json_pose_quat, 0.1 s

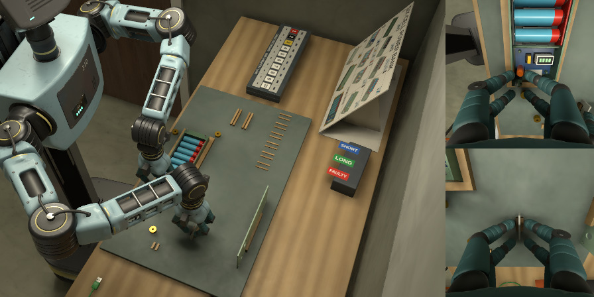R 492 -221 59, 0 2 -100, 99 -14 -1, 14, tips 19 -15 131, 19 15 131, -19 15 131, -19 -15 131. L 351 -109 58, -1 0 -100, 99 -15 -1, 14, tips 19 15 130, 19 -15 131, -19 -15 130, -19 15 130. Base. Camera 716 -782 1199, -15 58 -80, 97 25 0
{"right": {"position": [0.492, -0.221, 0.059], "rotation": [0.008, -0.756, -0.654, -0.004], "gripper": 0.014, "thumb": [0.019, -0.015, 0.131], "index": [0.019, 0.015, 0.131], "middle": [-0.019, 0.015, 0.131], "ring": [-0.019, -0.015, 0.131]}, "left": {"position": [0.351, -0.109, 0.058], "rotation": [0.004, -0.758, -0.652, 0.004], "gripper": 0.014, "thumb": [0.019, 0.015, 0.130], "index": [0.019, -0.015, 0.131], "middle": [-0.019, -0.015, 0.130], "ring": [-0.019, 0.015, 0.130]}, "base": [0.000, 0.000, 0.000]}

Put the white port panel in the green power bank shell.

{"right": {"index": [0.019, 0.016, 0.131]}, "left": {"position": [0.352, -0.105, 0.079], "gripper": 0.015, "thumb": [0.019, 0.016, 0.131], "index": [0.019, -0.016, 0.131], "middle": [-0.019, -0.016, 0.130], "ring": [-0.019, 0.016, 0.131]}}
